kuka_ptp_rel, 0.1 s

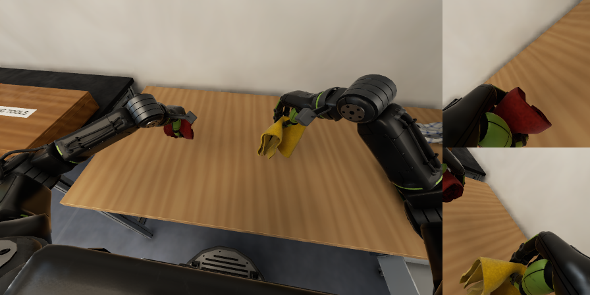R joints 53 38 -38 120 52 -83 24, 492 -113 1041, 17 10 -98, 82 53 20, 4, tips 11 40 123, 22 58 125, 4 61 126, -13 57 123, -28 55 109. L joints 50 52 -51 119 37 -81 54, 502 221 947, 8 0 -100, -100 0 -8, 26, tips 15 -28 124, 21 -69 125, 4 -69 125, -13 -64 122, -28 -66 109. Torso joints 428. Base. Head 9 52. Camera 98 12 1391, 61 9 -78, 15 -99 0

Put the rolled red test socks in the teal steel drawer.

R: PTP_REL {A1 -0.19, A2 0.03, A3 -0.16, A4 0.75, A5 -2.47, A6 -0.77, A7 2.42}
R: GRIP(0.0)
R: SET_index({index_x 0.0, index_y -1.0, index_z -0.2})
L: PTP_REL {A1 -0.22, A2 0.16, A3 -0.03, A4 1.05, A5 -0.15, A6 -0.09, A7 0.14}
L: GRIP(25.3)
